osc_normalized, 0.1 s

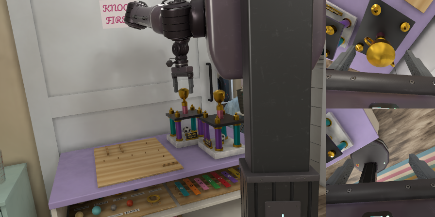R 407 -177 335, 0 0 -100, 0 -100 0, 110. L 552 252 271, 0 0 -100, 68 73 0, 97. Base. Camera -740 181 459, 97 14 -21, 12 -99 -9

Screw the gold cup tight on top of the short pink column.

[0.000, 0.000, 0.000, 0.000, 0.000, 0.000, -1.00, -0.001, -0.001, 0.003, 0.000, -0.006, 0.308, -0.77, 0.000, 0.000, 0.000]
